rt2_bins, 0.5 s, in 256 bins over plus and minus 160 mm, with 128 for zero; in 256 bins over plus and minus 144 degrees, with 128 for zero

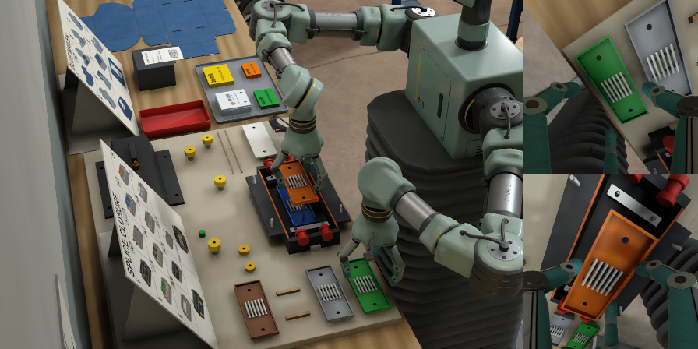R 408 4 113, 0 0 -100, -100 1 0, 71, tips 0 -48 147, 35 21 146, -36 21 146. L 343 284 80, 0 -1 -100, 100 0 0, 90, tips 0 53 147, 46 -27 146, -45 -26 147. Base. Camera 851 1388 1291, -19 -76 -62, -96 26 -2

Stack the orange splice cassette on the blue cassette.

0 128 128 128 128 128 128 155 128 128 128 128 128 128 128 128 128 128 128 128 128 128 128 93 128 128 128 128 128 128 128 128 128 128 128 128
